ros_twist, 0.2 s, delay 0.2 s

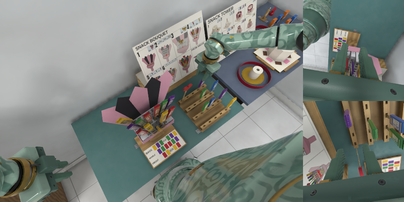R 451 -349 199, 0 9 -100, -100 1 0, 34. L 358 312 437, 1 -18 -98, 100 -1 1, 22. Base. Camera 190 105 905, 38 -21 -90, -58 -82 -5

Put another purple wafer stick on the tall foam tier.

right_twist: {linear: {x: 0.001, y: -0.032, z: -0.029}, angular: {x: 0.02, y: 0.02, z: -0.04}}
right_gripper: {position: 0.034}
left_twist: {linear: {x: 0.000, y: 0.000, z: 0.000}, angular: {x: 0.00, y: 0.00, z: 0.00}}
left_gripper: {position: 0.022}
cmd_vel: {linear: {x: 0.000, y: 0.000}, angular: {z: 0.00}}
